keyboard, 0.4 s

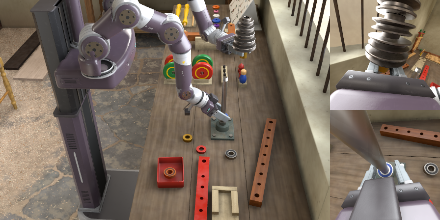R 205 980 1232, 74 67 11, 14 0 -99, 55. L 294 747 1352, 59 0 -80, -80 0 -59, 30. Base. Camera 1869, -3 61 79, 100 5 0

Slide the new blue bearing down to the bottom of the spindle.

R> f1 w1 x20 L> w1 x30
